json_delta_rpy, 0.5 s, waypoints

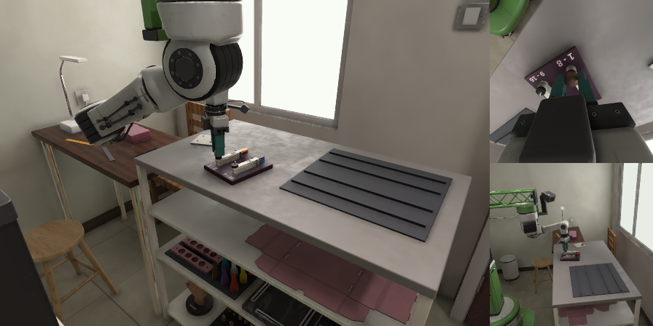R 596 227 919, 0 0 -100, 52 85 0, 27. Base. Camera -81 -412 1321, 71 56 -44, 61 -79 -1

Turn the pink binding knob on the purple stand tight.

{"arm": {"position": {"x": 0.1, "y": 0.1, "z": 0.7}, "rotation": {"roll": 0.1, "pitch": 0.3, "yaw": -65.4}, "grip": 0.25}, "base": {"forward": -0.1, "left": 0.0, "turn_left": 0.0}}
